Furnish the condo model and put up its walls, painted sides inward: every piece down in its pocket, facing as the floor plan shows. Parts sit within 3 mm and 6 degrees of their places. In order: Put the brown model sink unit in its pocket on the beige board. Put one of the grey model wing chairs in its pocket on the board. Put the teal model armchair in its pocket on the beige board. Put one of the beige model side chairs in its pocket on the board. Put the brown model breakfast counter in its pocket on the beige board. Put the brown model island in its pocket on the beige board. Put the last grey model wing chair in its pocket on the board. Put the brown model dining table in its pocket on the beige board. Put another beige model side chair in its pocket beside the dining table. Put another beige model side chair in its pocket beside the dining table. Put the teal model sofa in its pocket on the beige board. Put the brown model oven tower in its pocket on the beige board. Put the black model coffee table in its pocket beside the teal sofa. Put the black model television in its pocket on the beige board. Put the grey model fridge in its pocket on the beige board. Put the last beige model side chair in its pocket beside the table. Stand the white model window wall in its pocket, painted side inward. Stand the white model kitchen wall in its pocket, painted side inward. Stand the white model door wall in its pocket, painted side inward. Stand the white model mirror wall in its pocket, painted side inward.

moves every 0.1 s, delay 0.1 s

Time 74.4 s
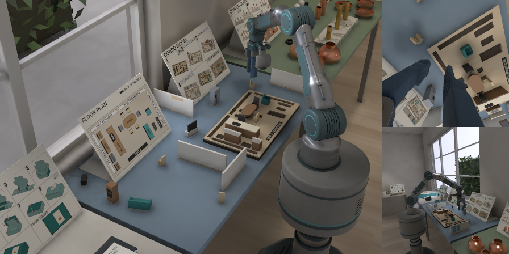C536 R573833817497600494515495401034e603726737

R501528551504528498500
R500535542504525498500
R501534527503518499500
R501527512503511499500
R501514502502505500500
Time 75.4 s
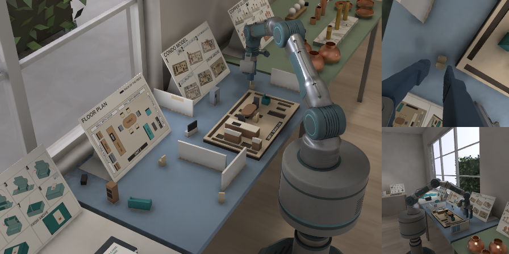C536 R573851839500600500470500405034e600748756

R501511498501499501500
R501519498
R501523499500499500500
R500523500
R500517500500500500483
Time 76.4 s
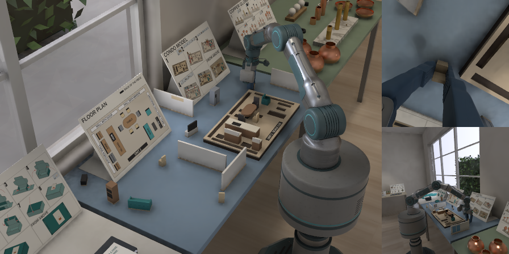C536 R574863839499600500471500404022e599754759

R499471495500501500494
R495456484499502500500
R491449472498503499500
R486452459498504499500
R483462448498505499500
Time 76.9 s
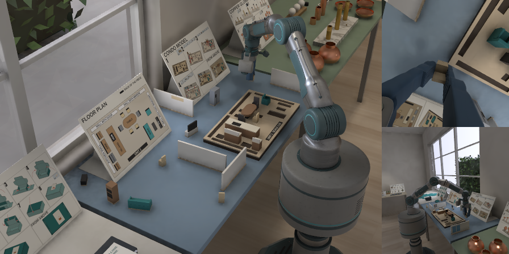C536 R571845832500600499468499405022e600743752

R480472441497506499500
R478481437496506499500
R478491435496505499500
R478498435497505499500
R478506435497505499500
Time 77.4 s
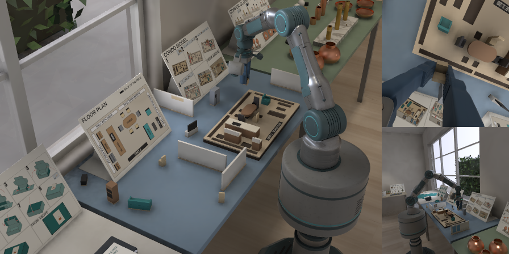C536 R560835800501600495458496409022e597724732

R478515438497505499500
R481529445497505499500
R485539455497505499500
R491539472
R496532487499501500500
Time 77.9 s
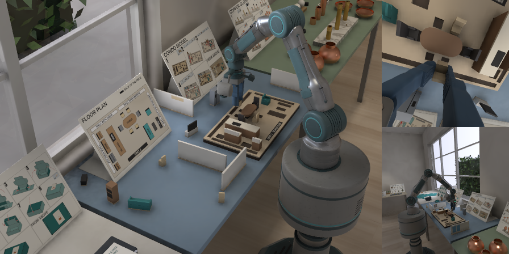C536 R550849773503600491450494414022e590719722

R500517496
R501505499
hold
hold
R500503498500501500500
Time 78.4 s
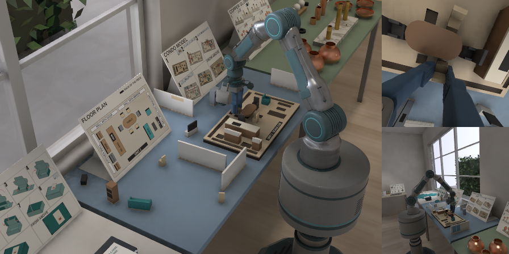C536 R549855771503599490450493414022e587723725

R500507498
R500507498500501501500
R500504499
hold
R500500500
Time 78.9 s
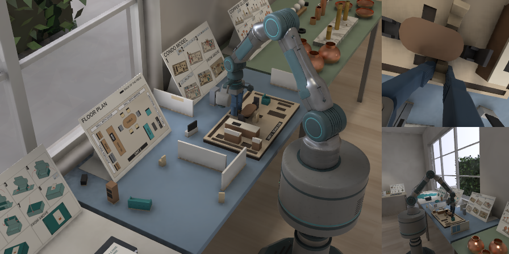C536 R549858771502599490449493415022e586724726

R500500502
R499500503501500500500
R499501502503500501500
R500501499506500502500
R500502498508500502500
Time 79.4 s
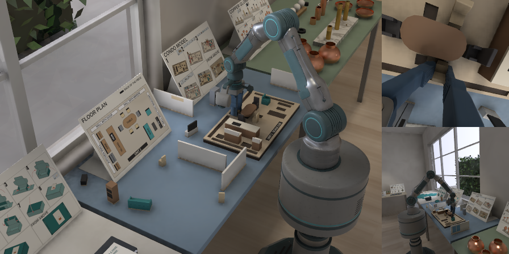C536 R549859772502600492448494414022e586724726

R500503497507500502500
hold
hold
hold
R501500498500500500510
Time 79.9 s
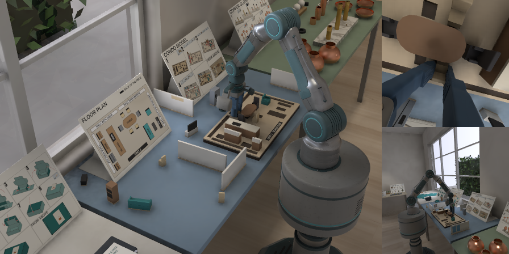C536 R549860772499600500449500414022e586722724

R501500498500500500508
hold
hold
R500497499
R500494498
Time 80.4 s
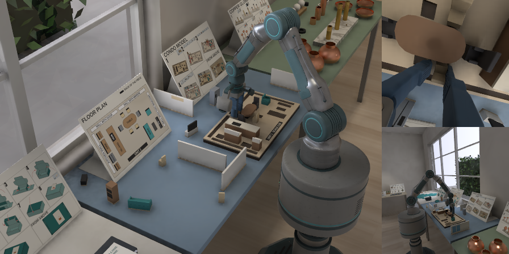C536 R549860772500600500449500414030e586722724

R499487498
R499477498
R497464496
R494450492500501500500
R487442486500502500500
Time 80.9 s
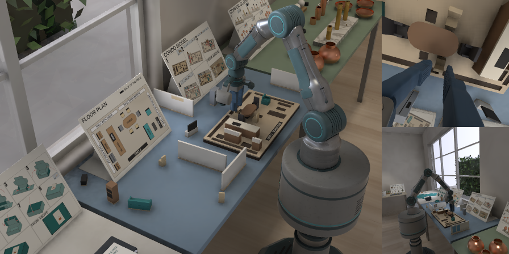C536 R548849771499600500448500414030e589718719

R480442479500502500500
R472447473500502499500
R466454467
R461461462499502500504
R459468459499502500500
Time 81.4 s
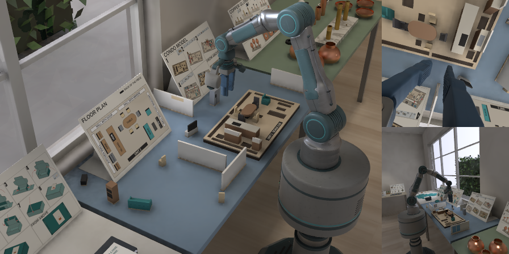C536 R534821758500600501446501416030e595709703

R456475457499502500500
R454482455500502500500
R453488454500503500500
R453493453
R452498454499502501500
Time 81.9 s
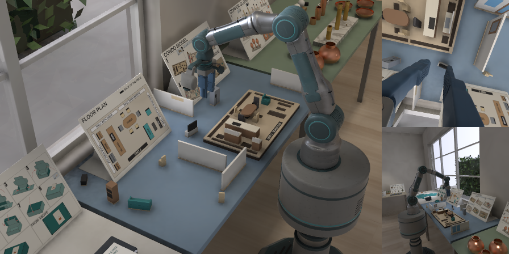C536 R510811735500600501442501419034e588708694

R452504454499502501500
R453510454499502501500
R454517454499502501500
R456524457499502501500
R459532460500502501500
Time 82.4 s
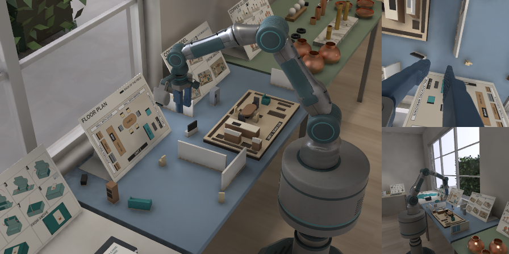C536 R485815711500600501439501421034e573715688

R464541465500502501500
R471549471499502501500
R481549481
R491541491500501501500
R498526497
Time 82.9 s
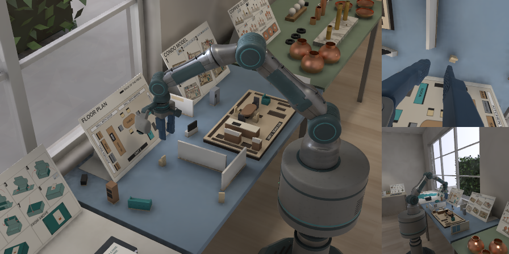C536 R470838697501600500436501423034e554729684

R501511499
hold
hold
hold
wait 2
R502499502
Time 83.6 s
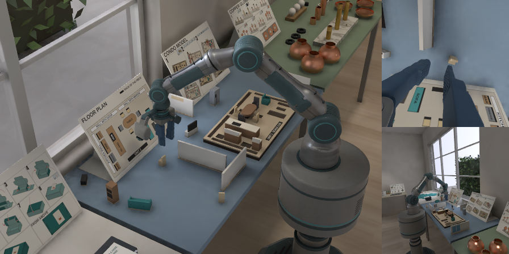C536 R469843696500600501436501423034e552732683

hold
hold
hold
R498500487
R495503476499500501500
